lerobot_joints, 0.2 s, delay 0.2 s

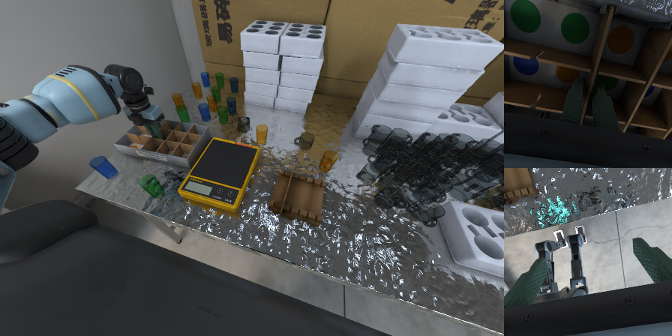R joints 155 61 -81 128 -52 108 -105, 327 -257 323, 0 0 -100, 0 -100 0, 110. L joints 108 60 -79 66 85 -86 9, 571 523 43, 0 0 -100, 6 -100 0, 14. Torso joints 340. Base. Head 18 52. Camera 208 23 474, 59 19 -79, 30 -95 0
{"right_j1.pos": 155.0, "right_j2.pos": 60.8, "right_j3.pos": -81.1, "right_j4.pos": 128.3, "right_j5.pos": -52.1, "right_j6.pos": 107.9, "right_j7.pos": -104.9, "right_grip.pos": 100, "left_j1.pos": 108.4, "left_j2.pos": 60.0, "left_j3.pos": -79.5, "left_j4.pos": 66.2, "left_j5.pos": 84.6, "left_j6.pos": -86.5, "left_j7.pos": 9.1, "left_grip.pos": 12, "t1.pos": 340.1, "forward.pos": 0.0, "left.pos": 0.0, "turn_left.pos": 0.0, "pan.pos": 17.7, "tilt.pos": 51.8}

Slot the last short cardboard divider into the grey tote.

{"right_j1.pos": 155.1, "right_j2.pos": 60.8, "right_j3.pos": -81.1, "right_j4.pos": 128.3, "right_j5.pos": -52.1, "right_j6.pos": 107.9, "right_j7.pos": -104.9, "right_grip.pos": 100, "left_j1.pos": 109.5, "left_j2.pos": 60.2, "left_j3.pos": -79.0, "left_j4.pos": 66.6, "left_j5.pos": 84.6, "left_j6.pos": -88.0, "left_j7.pos": 9.2, "left_grip.pos": 12, "t1.pos": 340.1, "forward.pos": 0.0, "left.pos": 0.2, "turn_left.pos": 0.0, "pan.pos": 17.7, "tilt.pos": 51.8}
